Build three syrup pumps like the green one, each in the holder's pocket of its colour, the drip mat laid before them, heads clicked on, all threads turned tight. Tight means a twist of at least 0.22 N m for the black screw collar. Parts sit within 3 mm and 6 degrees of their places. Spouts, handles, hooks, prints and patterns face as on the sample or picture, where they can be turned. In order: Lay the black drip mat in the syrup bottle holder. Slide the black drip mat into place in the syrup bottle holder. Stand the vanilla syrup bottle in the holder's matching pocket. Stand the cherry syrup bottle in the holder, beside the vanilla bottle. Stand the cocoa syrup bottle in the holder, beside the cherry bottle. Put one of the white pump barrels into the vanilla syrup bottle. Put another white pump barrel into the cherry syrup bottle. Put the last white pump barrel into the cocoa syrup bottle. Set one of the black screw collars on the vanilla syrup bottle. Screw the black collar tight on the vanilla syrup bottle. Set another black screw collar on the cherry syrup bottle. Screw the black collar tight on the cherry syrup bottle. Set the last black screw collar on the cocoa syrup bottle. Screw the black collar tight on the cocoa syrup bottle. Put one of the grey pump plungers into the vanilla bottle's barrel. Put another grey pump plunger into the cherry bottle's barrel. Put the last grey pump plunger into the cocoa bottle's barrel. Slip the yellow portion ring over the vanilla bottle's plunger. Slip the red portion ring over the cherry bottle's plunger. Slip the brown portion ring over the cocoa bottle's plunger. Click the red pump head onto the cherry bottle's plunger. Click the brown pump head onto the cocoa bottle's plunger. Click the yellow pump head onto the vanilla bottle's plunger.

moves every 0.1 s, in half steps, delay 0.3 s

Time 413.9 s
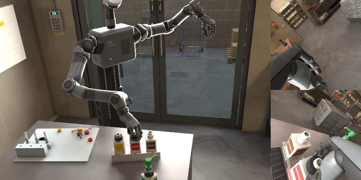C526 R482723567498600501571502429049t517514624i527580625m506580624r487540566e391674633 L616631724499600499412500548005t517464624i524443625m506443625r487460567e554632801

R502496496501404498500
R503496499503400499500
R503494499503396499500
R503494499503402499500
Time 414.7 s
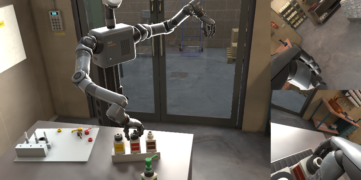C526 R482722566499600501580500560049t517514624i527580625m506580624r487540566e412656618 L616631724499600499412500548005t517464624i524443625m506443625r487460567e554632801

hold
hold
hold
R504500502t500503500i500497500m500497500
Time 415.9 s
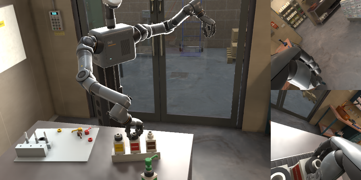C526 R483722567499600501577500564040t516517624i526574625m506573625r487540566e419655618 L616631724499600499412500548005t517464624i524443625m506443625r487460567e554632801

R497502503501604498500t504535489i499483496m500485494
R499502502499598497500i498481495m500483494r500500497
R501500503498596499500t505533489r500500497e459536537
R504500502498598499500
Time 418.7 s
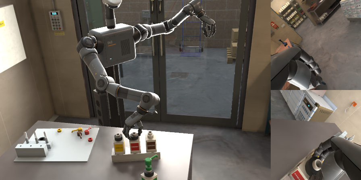C526 R482722567500600499404499470040t511517623i526574625m506574625r486543556e443673638 L616631724499600499412500548005t517464624i524443625m506443625r487460567e554632801

Rt504495500i500505500r500498508
Rt503499500
Rr500500504
Rr500500503
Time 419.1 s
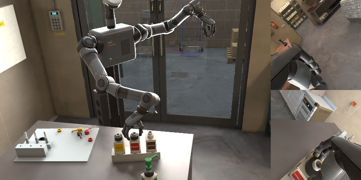C526 R482722567499600499404499471055t514510623i527582625m506581625r487540561e443672638 L616631724499600499412500548005t517464624i524443625m506443625r487460567e554632801

hold
R500498500
R500486500
R500464500500496500500
R496458500502488501500e490510504
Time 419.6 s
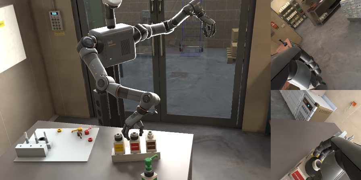C526 R482722567499600499404499471055t516510623i527582625m506582625r487540567e443672638 L616631724499600499412500548005t517464624i524443625m506443625r487460567e554632801

R488468502502476501500e477522508
R482480506502466501500
R473482508502462501500
R462484512502462501500
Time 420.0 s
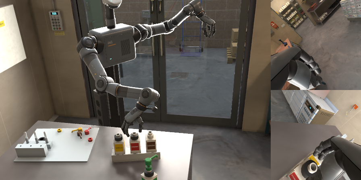C526 R482716567500600500406500465055t516510623i527582625m506582625r487540567e442673638 L616631724499600499412500548005t517464624i524443625m506443625r487460567e554632801

R454482516501460503500t500501500
R447484517501462503500
R440486519502462501500
R432488522502462501500
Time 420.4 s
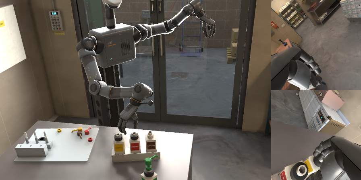C526 R475712569499600501420500440055t516510623i527582625m506582625r487540567e430680640 L616631724499600499412500548005t517464624i524443625m506443625r487460567e554632801

R425488523502462501500
R418488525502462501500e393508529
R412488529502462501500e388500536
R410490530501462503500e388496546
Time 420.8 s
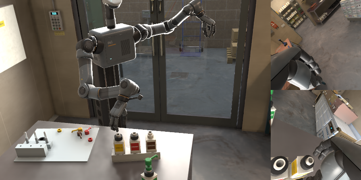C526 R462709573497600501440499420055t516511623i527582625m506582625r487540567e412686644 L616631724499600499412500548005t517464624i524443625m506443625r487460567e554632800

R407494531501462503500e387488557
R403496531502462501500e387478568
R397496533502462501500e389470579
R397498535499464502500e398462590
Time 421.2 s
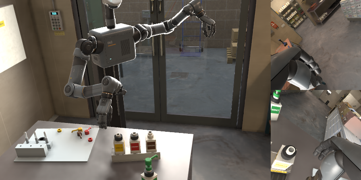C526 R443706579496600501466500406055t516511623i527582625m506582625r487540567e388687652 L616631724499600499412500548005t517464624i524443625m506443625r487460567e554632801

R394500536499464502500
R394504536501462503500
R392506535501462503500
R392508535499462502500
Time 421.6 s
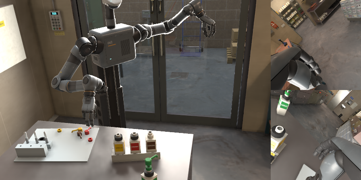C526 R421705586495600500494500400055t516511623i527582625m506582625r487540567e364681668 L616631724499600499412500548005t517464624i524443625m506443625r487460567e554632800

R391512537499462502500
R394514536499462502500
R395516534499464502500e479436571
R397518533499464502500e498468562
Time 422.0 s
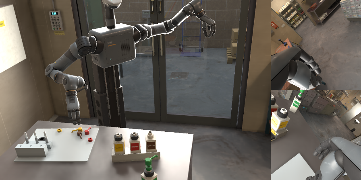C526 R398707594494600499523500403055t516511623i527582625m506582625r487540567e349668691 L616631724499600499412500548005t517464624i524443625m506443625r487460567e554632800

R398522531499462502500e516502550
R404524532499460502500e525524534
R410528530499460502500e529538519
R414532529499462502500e532550502
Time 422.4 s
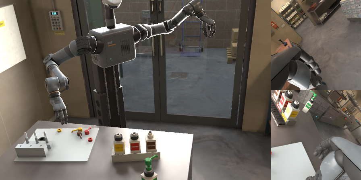C526 R375710601493600496549500413055t516511623i527582625m506582625r487540567e344656708 L616631724499600499412500548005t517464624i524443625m506443625r487460567e554632801

R419536529499460502500e522540490
R426540526499460502500e502516479
R430542523499460502500
R435544521499462502500
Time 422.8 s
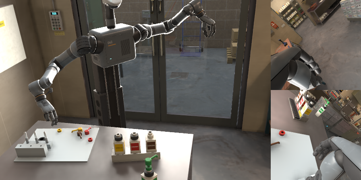C526 R356716608494600494571500430055t516511623i527582625m506582625r487540567e350664713 L616631724499600499412500548005t517464624i524443625m506443625r487460567e554632801

R442548519499462502500
R452552517499462502500
R462556514499460502500
R472556510499464502500
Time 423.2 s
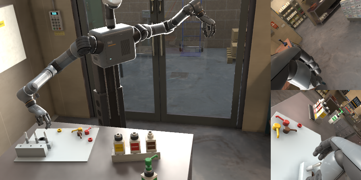C526 R341725613496600492588500453055t516511623i527582625m506582625r487540567e350665708 L616631724499600499412500548005t517464624i524443625m506443625r487460567e554632801

R480552507499468502500
R488544504499474502500
R495534502499480502500
R497522501499488502500
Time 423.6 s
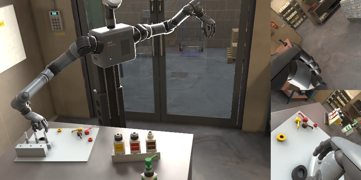C526 R334737616498599490598500479055t516511623i527582625m506582625r487540567e348666699 L616631724499600499412500548005t517464624i524443625m506443625r487460567e554632801

hold
hold
hold
R500522500
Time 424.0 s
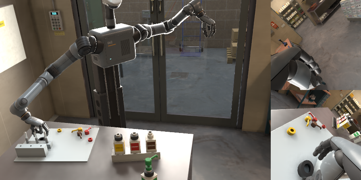C526 R332744616499599489600500492055t516511623i527582625m506582625r487540567e348668692 L616631724499600499412500548005t517464624i524443625m506443625r487460567e554632801

R502544501
R502546501
R500534500
R500518500
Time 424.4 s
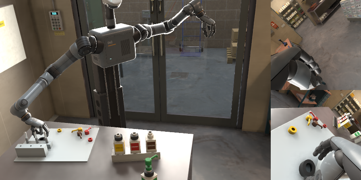C526 R332747617499599489600500492055t516511623i527582625m506582625r487540567e349668691 L616631724499600499412500548005t517464624i524443625m506443625r487460567e554632801

hold
hold
hold
Rt500503500i500497500m500497500
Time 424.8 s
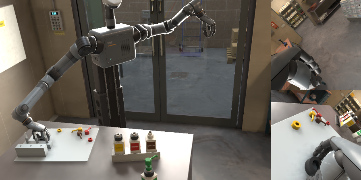C526 R332753617499599489600500492055t516511623i527582625m506582625r487540567e351671688 L616631724499600499412500548005t517464624i524443625m506443625r487460567e554632801

Rt500506500i500495500m500495500
Rm500495500
Rt500505500i500495500m500495500
Rt500504500i500495500m500495500
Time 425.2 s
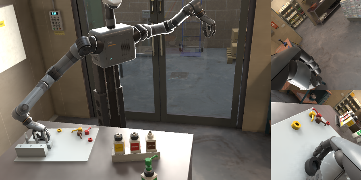C526 R333753617499599489600501492052t516512623i527581625m506581625r487540567e351671689 L616631724499600499412500548005t517464624i524443625m506443625r487460567e554632801

Ri500495500m500495500
Rt500499500i500498500m500495500
Ri500501500m500495500
Rt501504500i500498500m500498500
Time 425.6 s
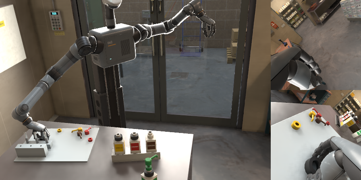C526 R333753617499599489600501492041t516517623i526575625m506574625r487540567e351671689 L616631724499600499412500548005t517464624i524443625m506443625r487460567e554632801

Rt501515498i499493499m500496498r500500498
Rt502519497i499491499m500494498r500500497
Rt501514498i500493499m500495498
R500496500t501516497i499492498m500493497r500500497
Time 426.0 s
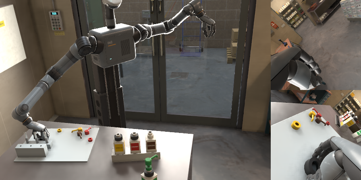C526 R333752617499599489600501492040t517517623i526574625m506571625r487540567e351671689 L616631724499600499412500548005t517464624i524443625m506443625r487460567e554632801

R500478500500498500500r500500497
R504454500t502518497i499490498m500491498
R519430495500496500500t502519496r500500497
R539414490500492500500
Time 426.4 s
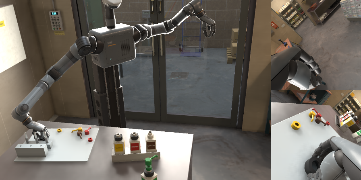C526 R333752617499599489600500492037t516519623i526573625m506571624r487540563e350671689 L616631724499600499412500548005t517464624i524443625m506443625r487460567e554632801

R559414483500492500500t502521496i499489498m500491497r500500497
R576424479501492498500t502523495i499488498m500489497r500501497
R585436477501494498500t502524494i499487497m500489496e492486508
R591444473500494500500
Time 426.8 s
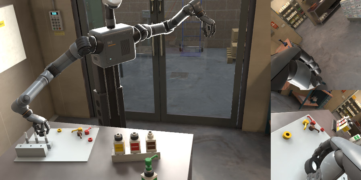C526 R338736615498599489600501496037t516519623i526573625m506571625r487540560e348667694 L616631724499600499412500548005t517464624i524443625m506443625r487460567e554632800

R596452473500494500500r500501499
R598458472501494498500t503524494r500502499
R599462470501494498500
R599466470501494498500
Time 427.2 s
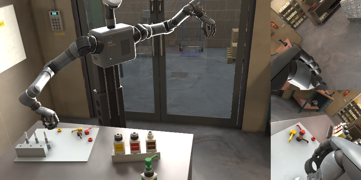C526 R357723609499599489600501501036t516519623i526573625m506571624r487541557e346664697 L616631724499600499412500548005t517464624i524443625m506443625r487460567e554632801

R601468471499496497500
R603472471498496499500
R603476471500496500500
R603476471500494500500
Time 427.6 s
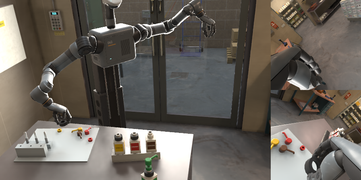C526 R379715603500599490600501505036t516519623i526573625m506571624r486543556e347665691 L616631724499600499412500548005t517464624i524443625m506443625r487460567e554632801

R605478472499494497500
R606480470499496497500
R606482470500496500500
R606482470500496500500
